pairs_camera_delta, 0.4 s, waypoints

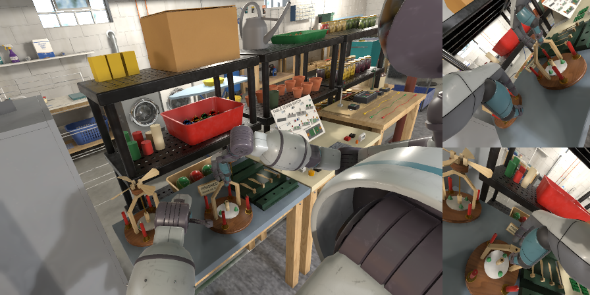R 7 136 1016, 8 88 48, -56 -36 75, 31, tips 21 32 153, 30 83 155, 6 83 155. L -135 269 869, -8 73 68, 9 68 -72, 16, tips 21 -33 153, 23 -84 155, 9 -54 93. Base. Camera 1546, -11 -88 -46

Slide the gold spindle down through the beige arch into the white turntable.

R: position x=+0 y=-46 z=+6 rotation rx=+1.4 ry=-6.1 rz=-4.5 grip=+22 thumb thumb_x=+0 thumb_y=-13 thumb_z=+0 index index_x=+0 index_y=+12 index_z=+0 middle middle_x=+0 middle_y=+13 middle_z=+0 | L: position x=+0 y=+0 z=+0 grip=+1 thumb thumb_x=+0 thumb_y=+0 thumb_z=+0 index index_x=+0 index_y=+0 index_z=+0 middle middle_x=+0 middle_y=+0 middle_z=+0
